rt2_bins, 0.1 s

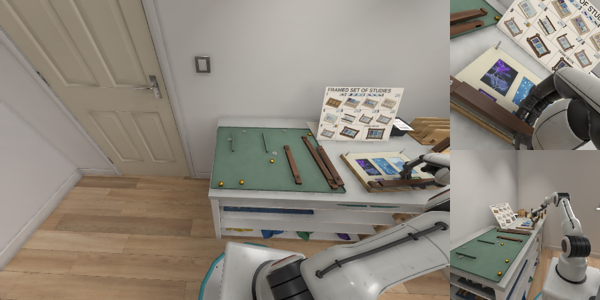R 491 -571 60, 3 0 -100, 98 20 3, 19, tips 20 47 176, 33 88 177, 8 88 177, -14 61 79, -31 60 72. Base. Camera 21 165 609, 70 10 -71, 15 -99 0

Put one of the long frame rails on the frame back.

0 128 128 127 128 128 128 246 128 128 128 128 128 128 128 128 128 128 128 128 128 128 128 128 128 128
